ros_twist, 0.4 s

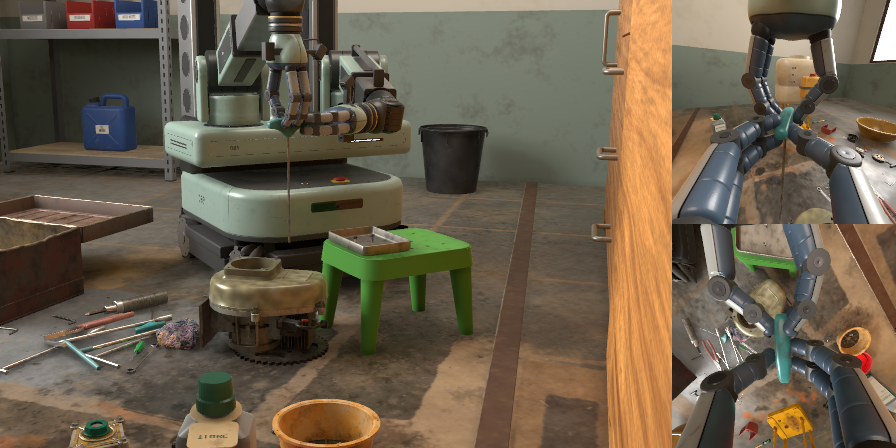R 647 -295 462, 0 0 -100, 98 18 0, 13, tips 0 -17 146, 12 14 147, -12 14 147. L 637 -257 450, 34 -94 0, -94 -34 -1, 3, tips 0 11 145, 12 -11 147, -12 -8 146. Camera 1989 -900 585, -87 45 -21, 46 89 0

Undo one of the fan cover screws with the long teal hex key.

right_twist: {linear: {x: 0.000, y: 0.000, z: 0.000}, angular: {x: 0.00, y: 0.00, z: 0.00}}
right_gripper: {position: 0.000}
right_thumb: {thumb_x: 0.000, thumb_y: 0.059, thumb_z: -0.037}
right_index: {index_x: 0.000, index_y: -0.046, index_z: -0.024}
right_middle: {middle_x: 0.000, middle_y: -0.046, middle_z: -0.025}
left_twist: {linear: {x: 0.000, y: 0.000, z: 0.000}, angular: {x: 0.00, y: 0.00, z: 0.00}}
left_gripper: {position: 0.000}
left_thumb: {thumb_x: 0.000, thumb_y: 0.000, thumb_z: 0.000}
left_index: {index_x: 0.000, index_y: 0.000, index_z: 0.000}
left_middle: {middle_x: 0.000, middle_y: 0.000, middle_z: 0.000}
